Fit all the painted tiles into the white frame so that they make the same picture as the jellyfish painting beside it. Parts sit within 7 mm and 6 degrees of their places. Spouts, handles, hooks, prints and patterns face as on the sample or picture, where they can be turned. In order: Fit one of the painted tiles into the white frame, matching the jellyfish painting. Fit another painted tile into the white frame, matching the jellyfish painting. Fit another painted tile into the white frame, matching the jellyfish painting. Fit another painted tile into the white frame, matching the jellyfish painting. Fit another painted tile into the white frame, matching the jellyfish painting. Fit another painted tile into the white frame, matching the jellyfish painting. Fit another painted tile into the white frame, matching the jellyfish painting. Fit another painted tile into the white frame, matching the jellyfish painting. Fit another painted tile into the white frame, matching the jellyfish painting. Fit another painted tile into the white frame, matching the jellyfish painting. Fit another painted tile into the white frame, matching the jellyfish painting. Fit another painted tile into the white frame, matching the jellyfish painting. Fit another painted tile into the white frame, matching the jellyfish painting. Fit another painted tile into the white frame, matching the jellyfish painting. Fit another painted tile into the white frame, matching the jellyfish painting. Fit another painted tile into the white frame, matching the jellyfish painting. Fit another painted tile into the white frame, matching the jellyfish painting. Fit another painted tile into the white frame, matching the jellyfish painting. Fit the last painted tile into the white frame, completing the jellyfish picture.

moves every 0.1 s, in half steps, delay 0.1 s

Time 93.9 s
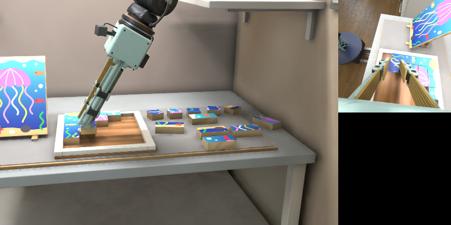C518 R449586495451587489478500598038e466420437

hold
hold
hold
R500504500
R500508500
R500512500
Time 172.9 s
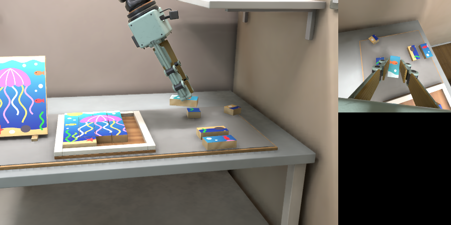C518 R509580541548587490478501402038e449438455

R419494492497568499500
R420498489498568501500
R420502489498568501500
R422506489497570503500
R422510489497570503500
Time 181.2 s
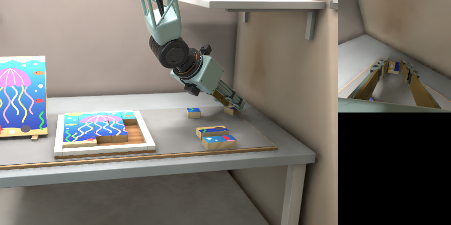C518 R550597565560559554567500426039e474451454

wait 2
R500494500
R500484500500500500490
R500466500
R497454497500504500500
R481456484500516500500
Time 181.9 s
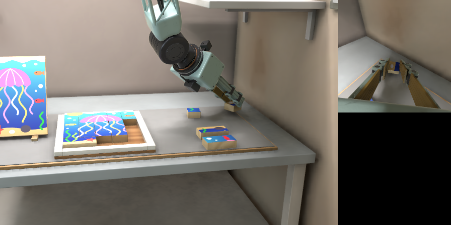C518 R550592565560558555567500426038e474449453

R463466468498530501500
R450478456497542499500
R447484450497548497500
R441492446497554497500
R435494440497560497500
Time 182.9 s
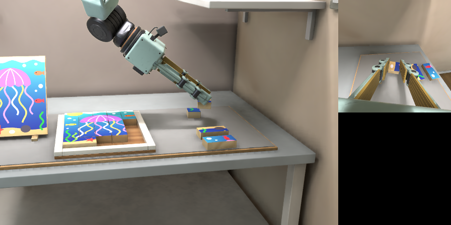C518 R522584539580560494491502400038e443448461

R464526465497534499500
R484526481497518499500
R495520493497508499500
R499510498
R500502500
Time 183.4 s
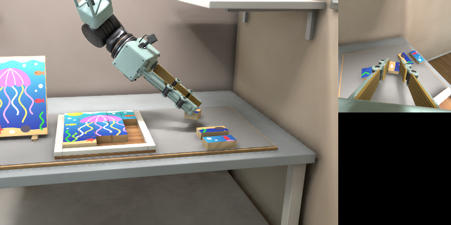C518 R515589532577559475470500405038e439460466

hold
hold
hold
R500504500
R500508500
R500516500
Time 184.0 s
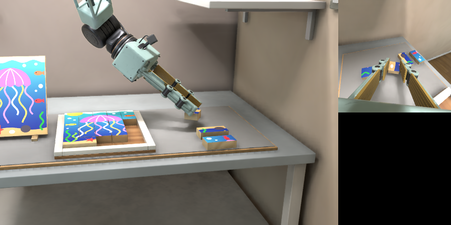C518 R515590532577559476470500405038e439460467

R500522500
R500528500
R500528500
R500520500
R500510500500500500510
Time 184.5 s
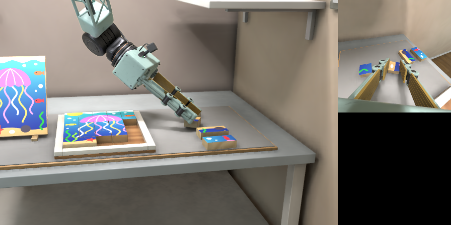C518 R515596532577559475470500405038e440465468

R500504500501500502508
hold
hold
hold
hold
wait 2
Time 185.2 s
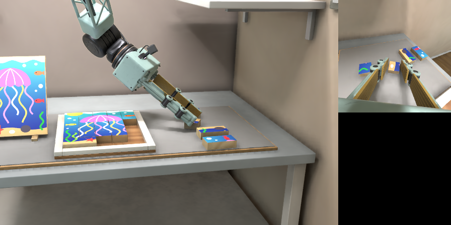C518 R515597532577559475470500405046e440465468

R500494500
R500488500501500502505
R501480497505500511500
R505476496509500527500
R511476495514502546500
R511480495518502560500
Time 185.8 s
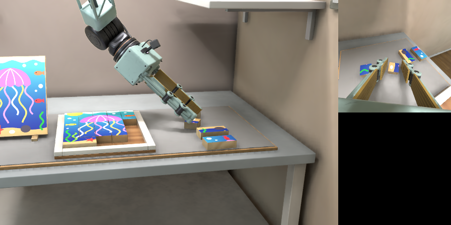C518 R516594532572565477470500405051e442458465

R512488497516502556500
R508494499514500544500
R503504503509500527500
R502504499
hold
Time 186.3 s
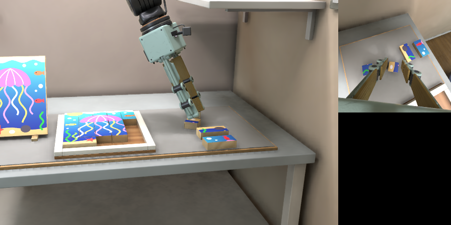C518 R518591531543589486469500405051e458442454

R500502500
hold
hold
hold
R500504500
R499510503
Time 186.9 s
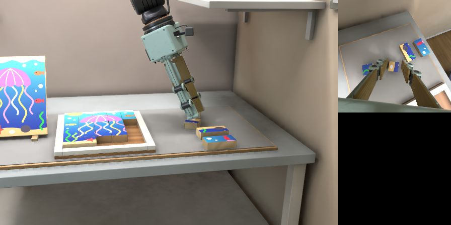C518 R518592531541590486469500405051e459442454

R499514503
R498514501
R499512498
R500512500
hold
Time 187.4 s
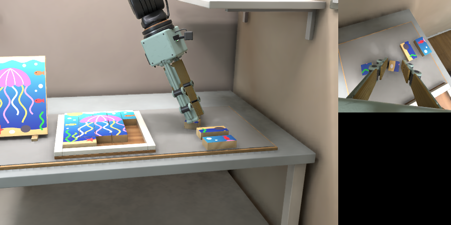C518 R518595532542590486469500405051e459443455

hold
hold
R500500500502500499481
hold
hold
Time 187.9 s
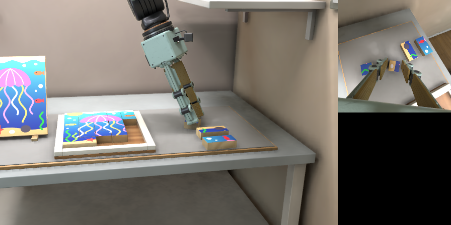C518 R518595532542590487469500405051e459444455

hold
hold
hold
hold
R500502500500500500490
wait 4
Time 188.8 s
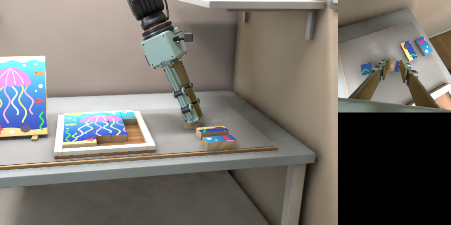C518 R518595532542590487469500405038e459444455

hold
R500494500
R500484500
R499464498
R495452498500506500500
R478450488498526501500
R458458476498550501500
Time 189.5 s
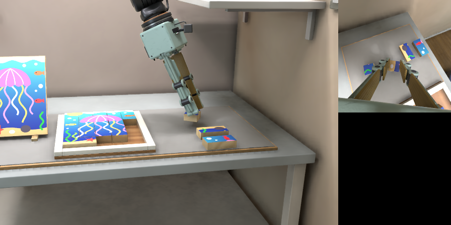C518 R516586531541590485463501407038e457439453

R444470464497566499500
R438476460497572499500
R436482459496574502500
R436484459496576502500
R435486457499576503500
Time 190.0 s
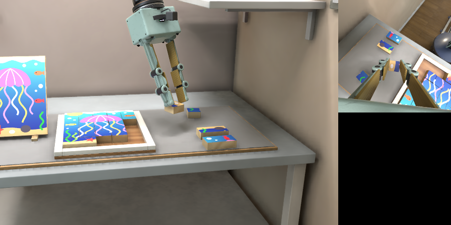C518 R502580522528590467420503440038e455440454

R434488456499576503500
R438488454499576503500
R438492454499576503500
R440492453500576504500
R442494452500576504500
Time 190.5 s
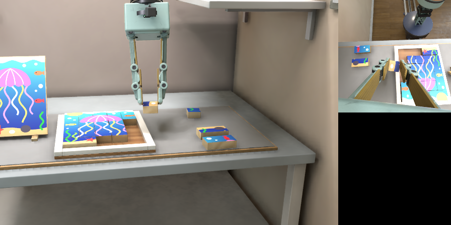C518 R486577511503590458400504502038e457437452

R444496452500576506500
R446500453502576506500
R449502454502576506500
R451504453502574504500
R455508454500574504500
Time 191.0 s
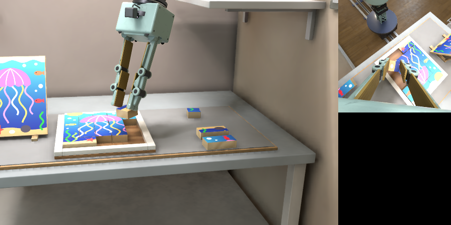C518 R470578498474591468426502568038e464423440

R458512455500572506500
R463520457500570506500
R468528459500566506500
R480532472500546504500
R489530485501526502500
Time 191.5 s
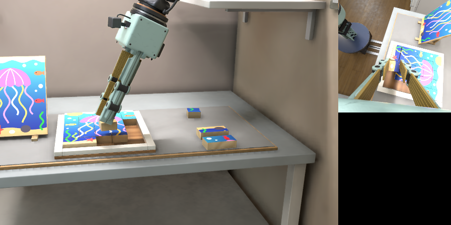C518 R462582488459590488472500596038e468414432

R496522495498510501500
R499514498
hold
R499502498
hold
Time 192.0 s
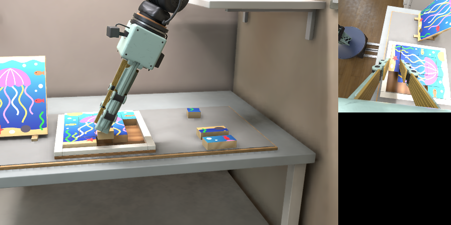C518 R461586487457590490479500598038e470415431

hold
hold
R500504500
R500508500
R501512502
R501512502
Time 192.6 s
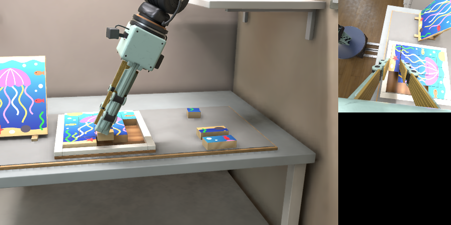C518 R461588487457590490479500598038e470416432

R499512503
R495510504
R495510504
R496512502
R497510499502500499500
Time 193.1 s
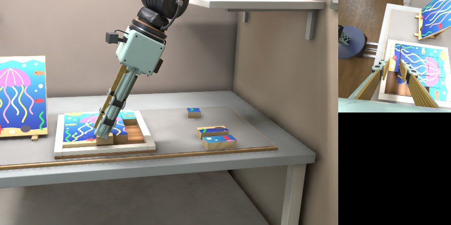C518 R460590488457590490479500598038e470418433

R497508499502500499510
R500504500500500500505
R500504500
hold
hold
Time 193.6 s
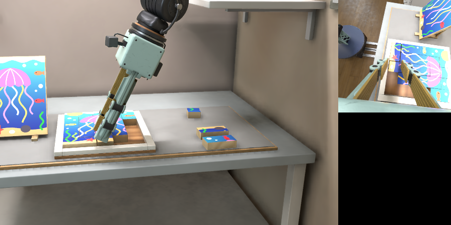C518 R460592488457590490478500598045e470419434

hold
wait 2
R500494500
R502486499500498500508
R507476501501484497500
R517470504501466497500
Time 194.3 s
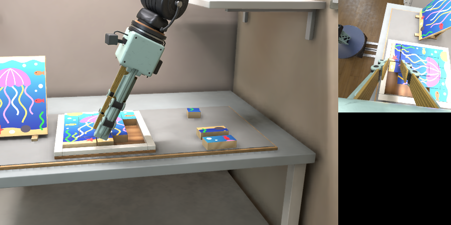C518 R460590488457590490477500597043e470418434

R525470509499448498500
R534476510497434497500
R539482510497428497500
R543486510497428497500
R546488512497428497500
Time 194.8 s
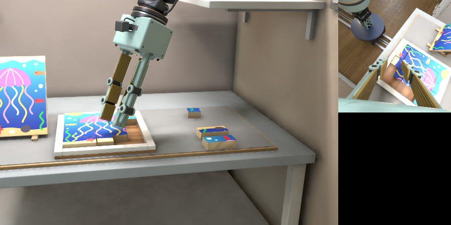C518 R468583490469591471432500573051e466420437

R548492511497426497500
R549494510497426497500
R551494509496426495500
R556498510496426495500
R556498510497426497500
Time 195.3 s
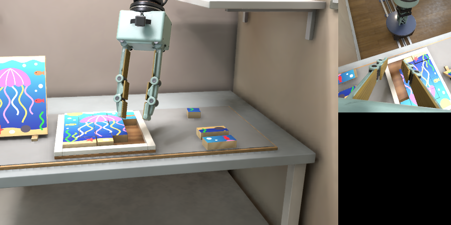C518 R481581492494590457402502518051e461426444

R559500508497426497500
R561500507497426497500
R562500509497426497500
R564502508498428496500
R564502508498428496500
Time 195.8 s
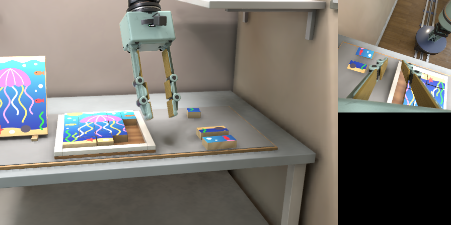C518 R498581495523589460413500450051e456426445

R565504506498426496500
R567506505499426498500
R569506504501426497500
R569508504501428497500
R566508503502428499500
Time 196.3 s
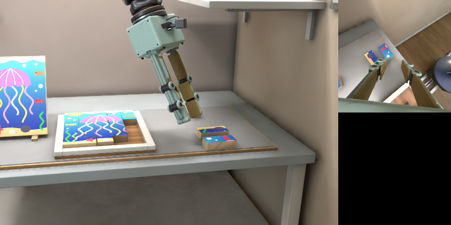C518 R513583496541588478455499411051e456420440

R568510502502428499500
R567514501502430499500
R561518501502434499500
R554524500502442499500
R534530499502460499500
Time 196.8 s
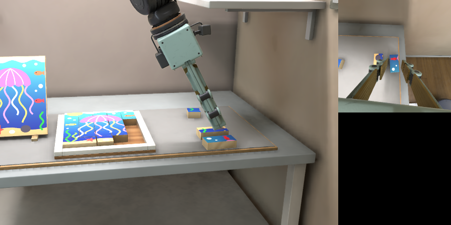C518 R530586496547588505513499401051e465413432

R515530500503480501500
R503520503
R502510499
hold
hold
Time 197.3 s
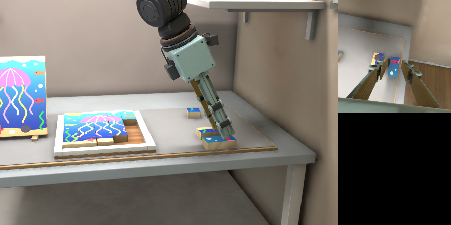C518 R533591496545588513527500404051e471415431

hold
R500504500
R500508500
R502512499499500498500
R502512499
R500512500
